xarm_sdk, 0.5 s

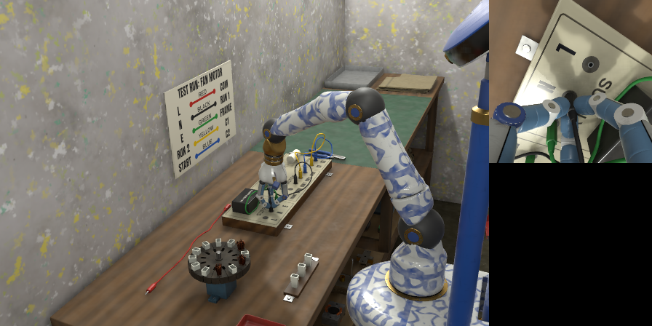R 529 -122 61, 9 0 -100, 100 -2 9, 5, tips 0 -9 144, 10 7 144, -9 4 144. Base. Camera -85 1209 866, 42 -81 -41, -90 -44 -6
arm.set_servo_cartesian([529.2, -122.3, 61.3, 174.7, 0.0, 89.1])
arm.set_gripper_position(28)
arm.move_thumb(0.0, -9.4, 143.8)
arm.move_index(9.9, 6.6, 144.4)
arm.move_middle(-8.9, 3.9, 143.7)
base.move(0.0, 0.0, 0.0)

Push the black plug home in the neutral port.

arm.set_servo_cartesian([529.8, -122.2, 64.5, 174.3, -0.1, 89.1])
arm.set_gripper_position(128)
arm.move_thumb(0.0, -20.4, 147.1)
arm.move_index(17.7, 9.8, 146.7)
arm.move_middle(-17.8, 10.2, 147.0)
base.move(0.0, 0.1, 0.0)
